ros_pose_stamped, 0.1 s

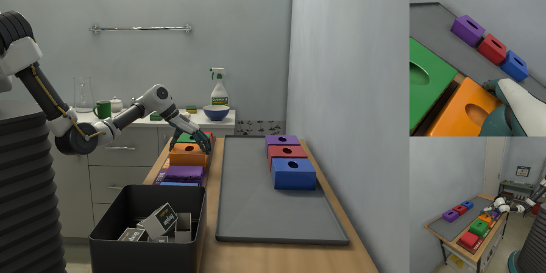R 496 -398 63, 4 2 -100, 50 -87 0, 96, tips 17 -19 120, 21 114 120, 4 112 123, -13 112 118, -28 102 103. Base. Camera -542 -1187 486, 79 55 -28, 57 -82 -1
pose: {position: {x: 0.4959, y: -0.3984, z: 0.0634}, orientation: {x: -0.965, y: -0.260, z: -0.022, w: 0.003}}
gripper: {position: 0.0960}
thumb: {thumb_x: 0.0165, thumb_y: -0.0195, thumb_z: 0.1197}
index: {index_x: 0.0209, index_y: 0.1144, index_z: 0.1201}
middle: {middle_x: 0.0037, middle_y: 0.1125, middle_z: 0.1226}
ring: {ring_x: -0.0129, ring_y: 0.1123, ring_z: 0.1185}
little: {little_x: -0.0279, little_y: 0.1022, little_z: 0.1035}
base: {forward: 0.0000, left: 0.0000, turn_left: 0.000}

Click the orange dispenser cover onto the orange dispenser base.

pose: {position: {x: 0.4930, y: -0.3981, z: 0.0434}, orientation: {x: -0.966, y: -0.259, z: -0.017, w: 0.009}}
thumb: {thumb_x: 0.0165, thumb_y: 0.0085, thumb_z: 0.1247}
index: {index_x: 0.0208, index_y: 0.0913, index_z: 0.1266}
middle: {middle_x: 0.0044, middle_y: 0.0984, middle_z: 0.1251}
ring: {ring_x: -0.0129, ring_y: 0.1083, ring_z: 0.1195}
little: {little_x: -0.0284, little_y: 0.1028, little_z: 0.1029}
base: {forward: 0.0001, left: 0.0002, turn_left: 0.000}
